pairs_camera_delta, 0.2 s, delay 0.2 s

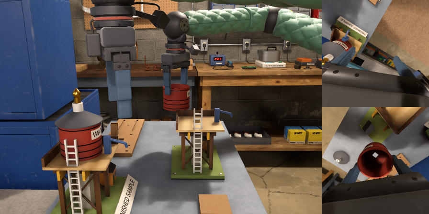R 52 -63 1006, 2 97 26, -58 22 -78, 88. L -71 -10 500, 2 97 26, 28 24 -93, 110. Base. Camera 416, -2 -97 -26

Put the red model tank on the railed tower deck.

R: position x=+25 y=-25 z=-88 rotation rx=-0.1 ry=+2.3 rz=+1.0 grip=-6 | L: position x=+0 y=+0 z=+0 | base forward=+0 left=+0 turn_left=+0.0
